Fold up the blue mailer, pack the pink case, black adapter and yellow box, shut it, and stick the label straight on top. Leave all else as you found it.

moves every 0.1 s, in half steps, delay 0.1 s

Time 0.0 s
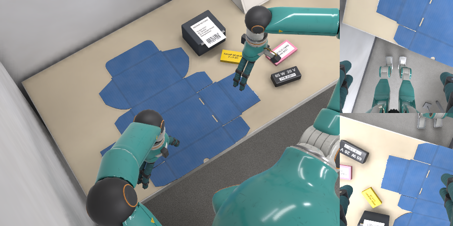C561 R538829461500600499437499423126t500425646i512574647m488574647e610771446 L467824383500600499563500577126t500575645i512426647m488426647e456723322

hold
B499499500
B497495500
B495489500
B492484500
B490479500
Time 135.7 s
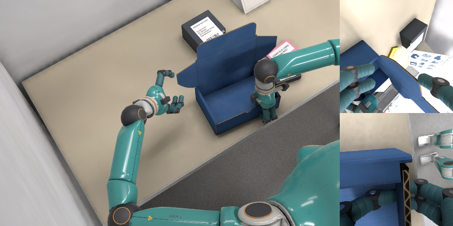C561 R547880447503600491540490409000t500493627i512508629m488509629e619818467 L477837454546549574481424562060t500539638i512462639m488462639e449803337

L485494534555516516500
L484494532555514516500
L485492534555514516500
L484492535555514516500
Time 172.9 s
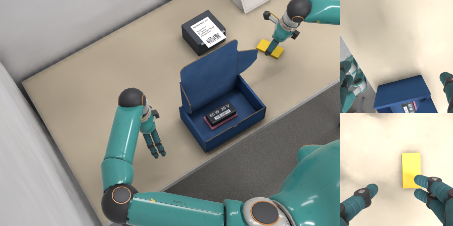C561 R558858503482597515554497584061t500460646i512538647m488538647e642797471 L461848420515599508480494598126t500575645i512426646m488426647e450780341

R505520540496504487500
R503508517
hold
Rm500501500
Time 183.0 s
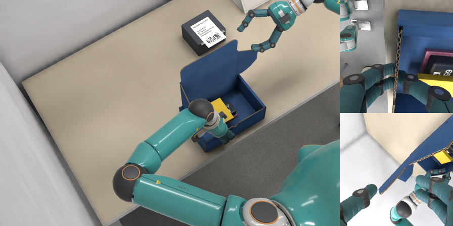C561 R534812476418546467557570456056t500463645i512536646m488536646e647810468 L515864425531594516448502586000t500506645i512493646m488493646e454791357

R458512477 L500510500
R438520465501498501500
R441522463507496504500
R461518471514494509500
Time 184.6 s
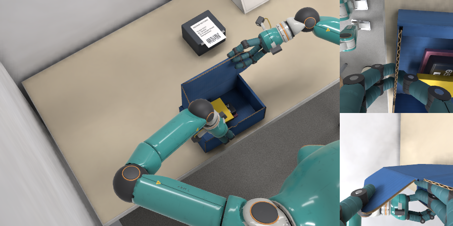C561 R523820464411532467526594524058t500460645i512533646m488536646e643827463 L515865425531594517448502586000t500506645i512493646m488493646e454791357

R501550496527484513500
R501558499515490507500t500507500i500502501m500500501 L500510500
R499560504496502499500t500505500i500503501m500502501
R497552508480512488500t500504500i500503501
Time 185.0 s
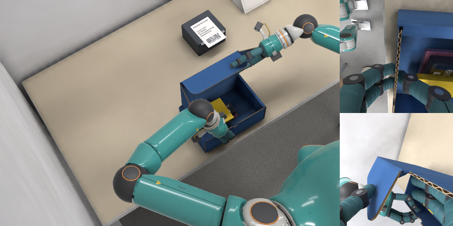C561 R523828462412529463510589545052t500461645i512530646m488531645e642834459 L515865425531594517448502586000t500506645i512493646m488493646e454791357

R496536510479512487500t500502500i500505501m500504501
R497520508486508491500t500503500i500504500m500504500 Lt500475485i500520489
R500504503497502497500
R501490499506496500500t500505500
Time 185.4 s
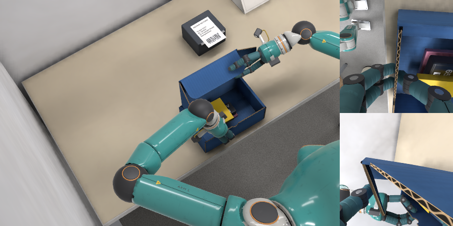C561 R523836464411530465518592534058t500459646i512535647m488534647e643836457 L515865425531594517448502586000t500506645i512493646m488493646e454791357

R509464497510494504500t500506499
R523442500510494504500t500506499
R545442518493504496500t500506499
R560456536476514487500
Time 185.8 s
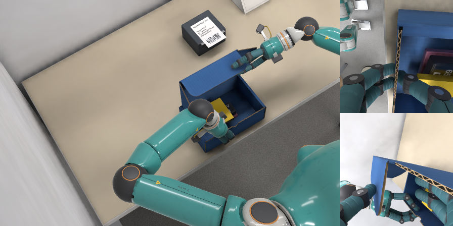C561 R526829463411530464514590541056t500463645i512536647m488536646e645833459 L515865425531594517449502586000t500506645i512493646m488493646e453791357

R566476545475518491500
R563494547480520503500t500498500
R548518546490522518500
R532530544502526534500t500497500
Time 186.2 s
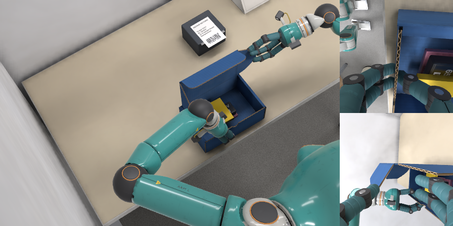C561 R537823471410530470522594525052t500466645i512536647m488536646e657829458 L515865425531594517449502586000t500506645i512493646m488493646e454791357

R524538541508528540500
R519540545509528541500
R499532559508522531500
R482520568504514518500
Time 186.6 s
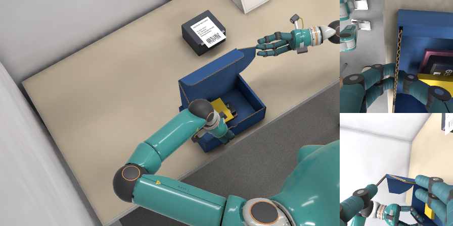C561 R545829482400503491500597525055t500463645i512536646m488536646e661846444 L515865425531594517448502586000t500506645i512493646m488493646e454791357

R477508553501506510500
R484504530
hold
R497500503
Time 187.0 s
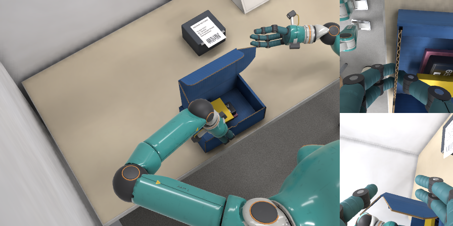C561 R541831493400493497493596527055t500463645i512536646m488536646e651851443 L515865425531594517449502586000t500506645i512493646m488493646e454791357

Li500521488m500521490
hold
R494502500
R473504493494502497500 L500512500
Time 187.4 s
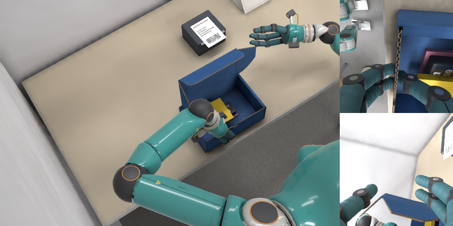C561 R541831493400494497493596527055t500463645i512536646m488536646e651851444 L515865425531594517448502586000t500506645i512493646m488493646e454791357

R454504484487502496500
R468502470483502497500
R498502460479504495500
R523502452476504495500
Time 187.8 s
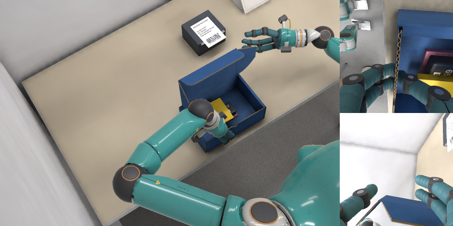C561 R535832488400496499496598517055t500463645i512536646m488536646e650850444 L515865425531594517449502586000t500506645i512493646m488493646e454791357

R536502448475504494500
R533504457470504493500
R523504466465502492500
R512508478459502492500
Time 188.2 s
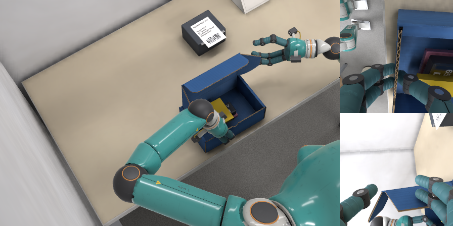C561 R541832478400501503501600496055t500463645i512536646m488536646e664846443 L515865425531594517448502586000t500506645i512493646m488493646e454791357

R504510487456502490500
R502510490453502490500
R500510489452500488500
R494510491455494488500
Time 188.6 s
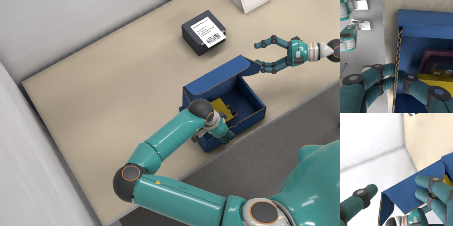C561 R543835475400509503508593464055t500463645i512536646m488535646e671836447 L515865425531594517448502586000t500506645i512493646m488493646e453791357

R487510493456488490500
R483512494456482490500m500501501
R480512494456480490500m500502501
R479512495458480491500
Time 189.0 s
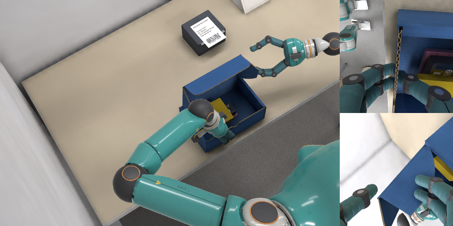C561 R540837473402517488520575438054t500463645i512536646m488534647e668833451 L515865425531594517448502586000t500506645i512493646m488493646e454791357

R479512493458480491500
R476512493462480492500m500503500
R472508491472480494500
R459504487492480500500m500504500
